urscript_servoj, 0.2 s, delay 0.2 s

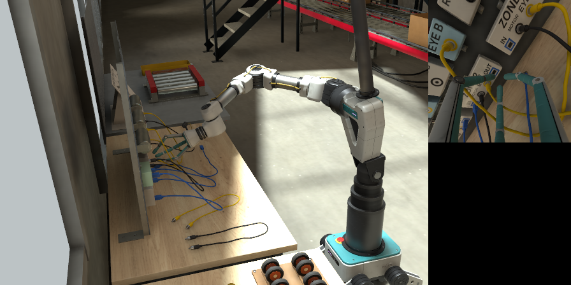R joints 111 48 -109 91 -156 41 84, 890 -266 84, 94 -1 -34, -34 0 -94, 25, tips 0 -18 200, 16 9 199, -17 10 199. Torso joints 210. Base. Camera 1006 1561 986, -18 -88 -43, -97 23 -7
servoj([1.9387, 0.8404, -1.9081, 1.5852, -2.7194, 0.7138, 1.4646])
rq_move(219)
set_thumb([0.000, -0.018, 0.200])
set_index([0.016, 0.009, 0.199])
set_middle([-0.017, 0.010, 0.199])
set_torso([0.210])
set_base([0.000, 0.000, 0.0000])

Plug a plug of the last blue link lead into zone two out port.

servoj([2.1127, 0.8501, -2.0323, 1.5650, -2.3171, 0.6922, 1.2066])
rq_move(240)
set_thumb([0.000, -0.009, 0.197])
set_index([0.007, 0.004, 0.196])
set_middle([-0.008, 0.005, 0.196])
set_torso([0.212])
